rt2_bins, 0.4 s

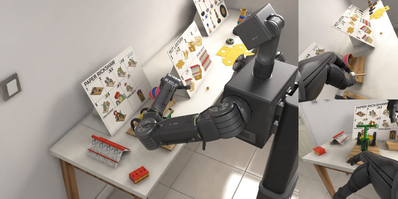R 279 14 840, -7 70 -71, 99 11 1, 81, tips 13 -8 104, 20 86 105, 5 87 105, -8 34 56, -18 33 50. L 491 -96 946, 4 -12 -99, -71 70 -12, 5, tips 13 -26 105, 14 -49 106, 6 -37 55, -8 -35 49, -18 -34 44. Base. Camera -263 1076 1984, 48 -64 -60, -80 -60 0

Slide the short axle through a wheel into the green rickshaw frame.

0 128 128 128 128 128 128 1 128 128 128 128 128 128 128 128 128 128 128 128 128 128 128 89 183 153 94 169 149 255 128 128 128 128 128 128 128 128 128 128 128 128 128 128 128 128 128 128
